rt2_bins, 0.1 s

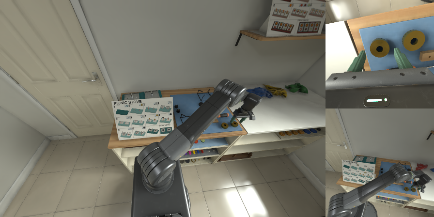R 377 -657 59, 0 0 -100, 8 100 0, 68. Base. Head -6 46. Camera -89 -12 758, 69 -7 -72, -11 -99 0

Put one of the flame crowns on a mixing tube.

0 128 128 122 128 128 128 98 128 128 128 128 128
